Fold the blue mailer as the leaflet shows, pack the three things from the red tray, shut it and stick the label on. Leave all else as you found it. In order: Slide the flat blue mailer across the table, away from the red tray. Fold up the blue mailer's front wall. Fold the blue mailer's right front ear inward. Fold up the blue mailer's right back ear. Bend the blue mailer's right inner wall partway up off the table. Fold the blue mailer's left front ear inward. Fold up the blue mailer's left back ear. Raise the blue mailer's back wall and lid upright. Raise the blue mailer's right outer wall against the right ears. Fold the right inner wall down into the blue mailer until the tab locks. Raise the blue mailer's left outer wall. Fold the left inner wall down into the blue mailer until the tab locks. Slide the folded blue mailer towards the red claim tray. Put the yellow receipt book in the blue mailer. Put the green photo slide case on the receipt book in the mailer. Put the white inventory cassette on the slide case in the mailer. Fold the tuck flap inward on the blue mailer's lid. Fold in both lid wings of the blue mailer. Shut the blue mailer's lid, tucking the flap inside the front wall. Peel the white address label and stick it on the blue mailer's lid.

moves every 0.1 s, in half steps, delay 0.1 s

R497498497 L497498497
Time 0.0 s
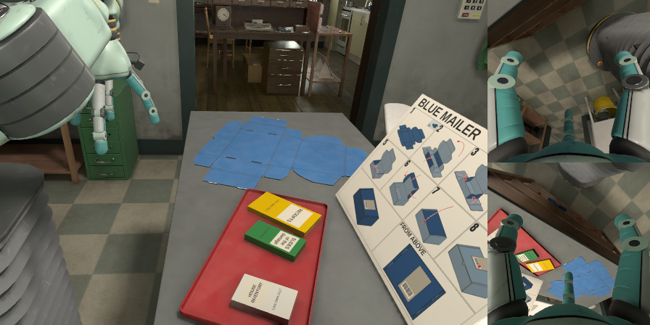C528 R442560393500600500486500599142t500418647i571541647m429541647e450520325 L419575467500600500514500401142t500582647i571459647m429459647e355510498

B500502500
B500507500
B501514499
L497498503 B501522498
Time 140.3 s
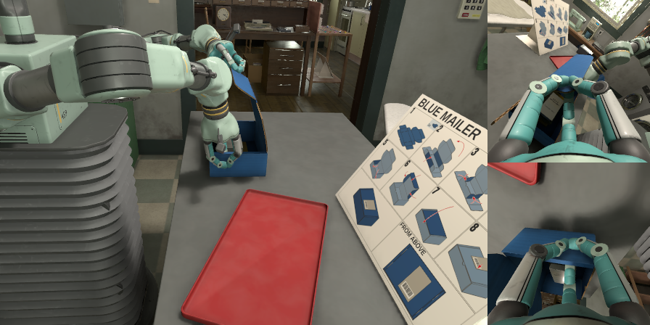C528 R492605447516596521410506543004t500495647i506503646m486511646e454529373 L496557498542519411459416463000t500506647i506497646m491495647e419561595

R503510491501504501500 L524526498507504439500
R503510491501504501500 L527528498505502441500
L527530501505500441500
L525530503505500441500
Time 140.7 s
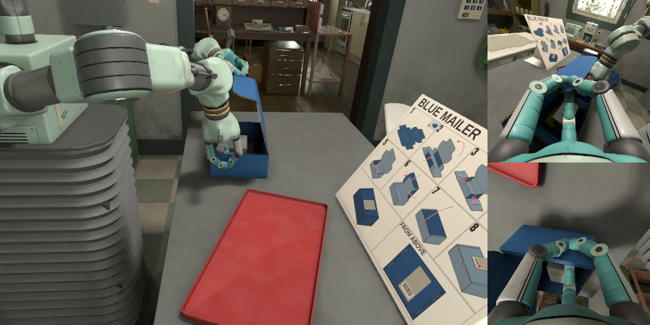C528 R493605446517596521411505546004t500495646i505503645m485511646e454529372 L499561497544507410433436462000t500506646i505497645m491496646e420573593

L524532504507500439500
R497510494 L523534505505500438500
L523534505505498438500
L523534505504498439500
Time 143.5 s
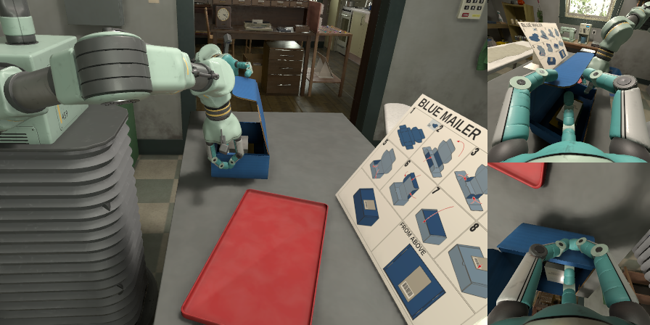C528 R493605445515597521409505541004t500495646i505504645m485510646e453529372 L497563498540505408429438466044t500533646i525486646m475486647e421585590

L485480533497492545500
Rt500522485 L489488565499494530500
Rt500512491i485490487m520487487 L498496582499494527500
Rt500491498i504501497m504496496 L508500586496492535500
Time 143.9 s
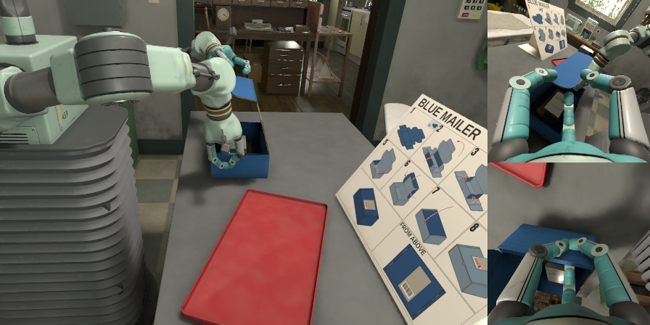C528 R493605445514597521408505539004t500495646i505504645m485511646e453529372 L495560502541516410451421464042t500529647i525486646m475486647e418576594

Rt500483500i518510501m492503500 L519504578495488551500
Rt500478501i519512503m489505501 L527508569493486564500
Rt500479501i517511503m489507501 L533508563492482571500
Rt500490501i508505501m494503501 L533510561492482574500
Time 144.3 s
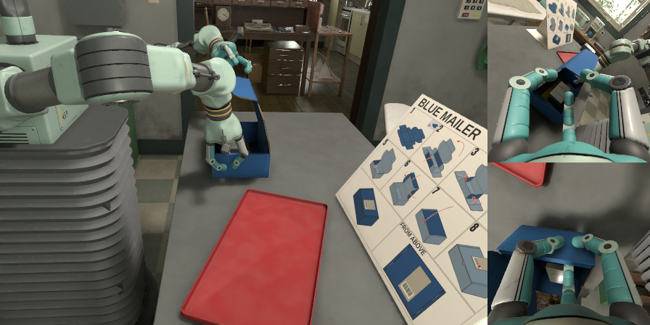C528 R493605446514597521408505538027t500480646i517510646m480511646e454530372 L498561516541524412474411464042t500529647i525486646m475486647e415572597

Rt500498500m499501500 L534512559492482571500
R497494497t500502500 L533520555495484565500
R496468496t500502500 L534542545496488547500
R491436492 L531558531499492530500
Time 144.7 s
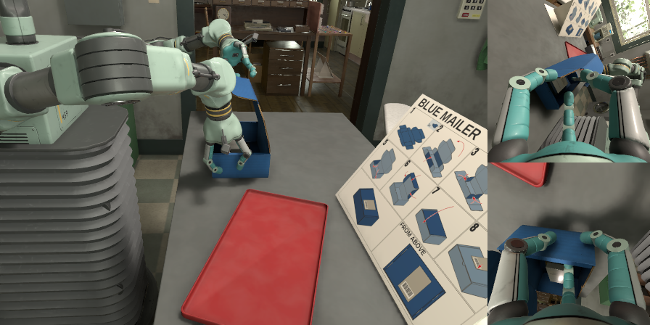C528 R493605445514597522408505538043t500470646i525515647m475515646e453530372 L504564526538536415514407467042t500529647i525486646m475486647e418566596

R493410482501496496500 L523552517
R496402470503490491500 L510530507
R504420465507476479500
R512442462512460467500
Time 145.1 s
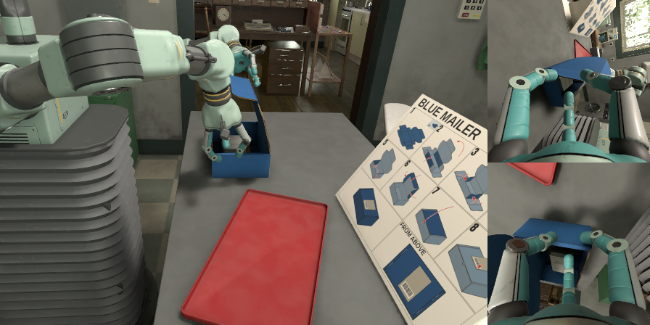C528 R493594443516596522407507537042t500471646i525515647m475515646e450524369 L508572530536540415528409469042t500529647i525486646m475486647e421567594

R520464463517448455500e457522424
R524470464518444450500
R525474466518442448500
R525474466518442448500
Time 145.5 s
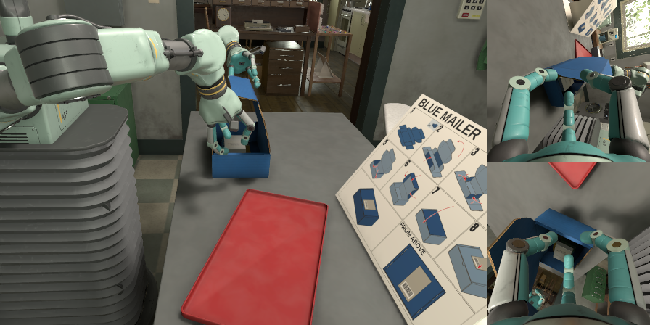C528 R496586438528589535404525514042t500471646i525515647m475515646e442525358 L508572530536540416528409469042t500529647i525486646m475486647e421567594

R527474467518442448500
R527474467518442448500
R528474466518442448500
R528474466518442448500
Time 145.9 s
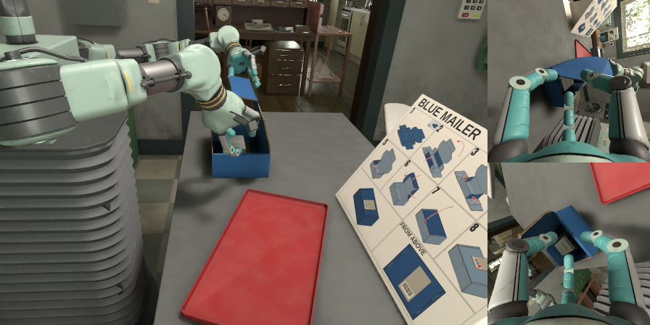C528 R501581434537575554415551488042t500471646i525515647m475515646e435535346 L508572530536540416528409469042t500529647i525486646m475486647e421567594

R528474466518442448500
R529474467518442448500
R529476467519440446500
R534476469519442449500
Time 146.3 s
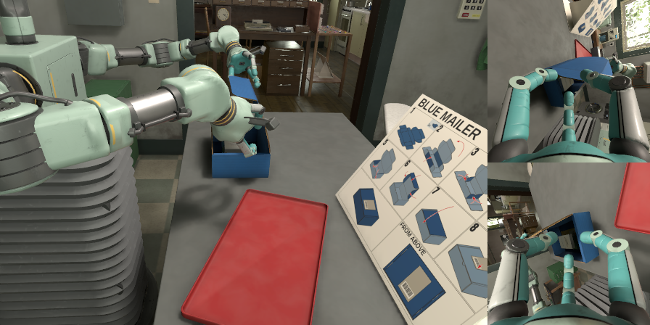C528 R506577429536558573440574470042t500471646i525515647m475515646e431546339 L508572530536540416528409469042t500529647i525486646m475486647e421567594

R547478481517450455500
R557480494514460463500
R547486504510474476500
hold
